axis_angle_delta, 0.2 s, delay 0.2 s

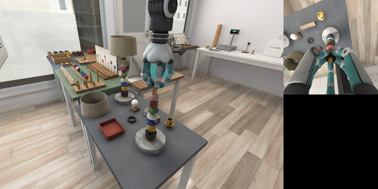R 568 61 322, 0 0 -100, -94 -34 0, 24, tips 0 -20 147, 20 -7 147, 12 16 147, -12 16 147, -20 -6 147. Base. Camera 241 -292 528, 53 71 -48, 81 -58 4

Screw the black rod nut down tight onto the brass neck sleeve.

position: 0.0 0.1 0.0; rotation: -0.01 0.01 1.00 14.0; gripper: 2.8; thumb: 0.0 -0.2 0.0; index: 0.2 0.0 0.0; middle: 0.2 0.2 0.0; ring: -0.1 0.2 0.0; little: -0.3 0.0 0.0
base: 0.0 0.0 0.0
